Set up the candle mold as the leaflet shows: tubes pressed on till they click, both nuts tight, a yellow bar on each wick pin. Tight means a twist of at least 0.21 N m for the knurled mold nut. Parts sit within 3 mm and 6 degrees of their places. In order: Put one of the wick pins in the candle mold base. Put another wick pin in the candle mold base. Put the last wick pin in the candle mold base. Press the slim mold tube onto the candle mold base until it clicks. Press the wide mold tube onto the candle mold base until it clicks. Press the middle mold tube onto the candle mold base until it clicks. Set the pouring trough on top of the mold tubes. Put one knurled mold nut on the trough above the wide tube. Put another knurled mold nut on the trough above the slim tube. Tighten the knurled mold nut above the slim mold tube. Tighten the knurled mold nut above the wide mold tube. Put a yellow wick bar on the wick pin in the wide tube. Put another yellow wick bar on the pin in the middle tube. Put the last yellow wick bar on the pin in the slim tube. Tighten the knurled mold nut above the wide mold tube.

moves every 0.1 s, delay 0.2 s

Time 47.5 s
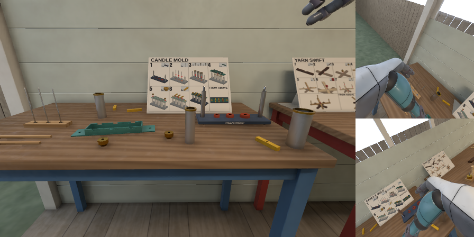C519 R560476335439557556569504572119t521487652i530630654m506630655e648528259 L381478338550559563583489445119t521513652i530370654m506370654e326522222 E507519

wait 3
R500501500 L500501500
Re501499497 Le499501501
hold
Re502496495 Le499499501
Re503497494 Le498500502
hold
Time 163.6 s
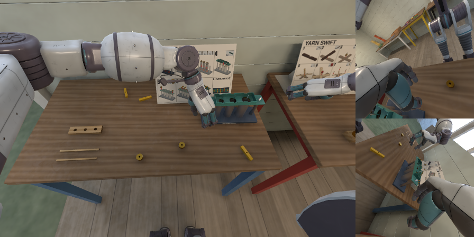C555 R636633367509588546402499520051t522522653i533592655m509594655e671540238 L522640342509599508436500577046t521476653i534409655m509409655e400560328 E497555

Rt500503500i500499500m500498500 L475533480496483503500
Rt500509498i500496499m500495499 L477533482496484503500e477509484
Rt499500500i500501500m500498500 L482527485497487502500e483505488
Rt500497500 L487518490498491501500
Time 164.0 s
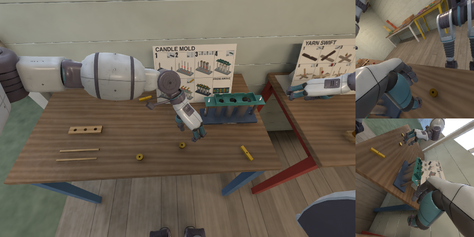C555 R636633367510588546402500520045t522525653i533590655m509592654e671540238 L510653332503600503418500557046t521476653i534409655m509409655e386564321 E497555

Rt500495501 L494510494
L498503498500499500500
hold
hold
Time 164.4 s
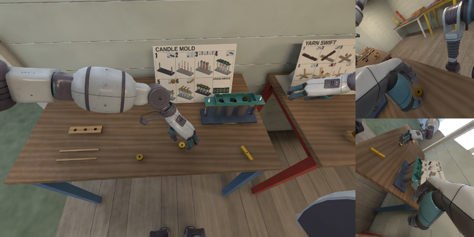C555 R636633367510588546402500520044t521526653i533590654m509590654e671540238 L504662327501600500411500545046t521476653i534409655m509409655e381566316 E497555

L500509501t500498500i500502500m500502500
R500500500 L500516501t500499500i500501500m500501500
L500518500t500493499i500503499m500504499
L500515501t500499500i500501500m500502500
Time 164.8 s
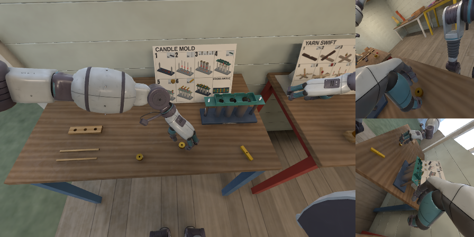C555 R636633367510588546402500520045t521525653i533590655m509590654e671540238 L504662327501600501411500545046t521476653i534409655m509409655e381567316 E497555

L500509500m500501500
L500503500t501491499i499505500m500505499
Lt500500501i500501500m500501500
L500500500t500498500i500501500m500502500
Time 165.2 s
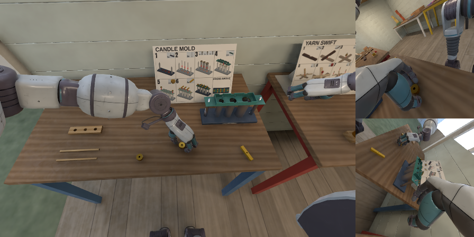C555 R636633367510588546402500520045t521525653i533590655m509590654e671540238 L504670327500600500411500545041t522473653i534411654m509412654e382572316 E497555

Lt499502501i500500501
L500499500t500497500i500504500m500504500
Lt500496500i500505500m500504500
Lt500495500i500506500m500504500
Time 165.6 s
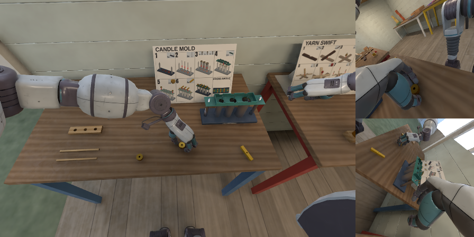C555 R636633367510588546402500520045t521525653i533590655m509590654e671540238 L504670328500600500411500545035t522470653i533413655m509414654e382571316 E497555

Lt500496500i500505500m500504500
Lt500496500i500506500m500504500
Lt500496500i500501500m500504500
Lt500501500m500501500
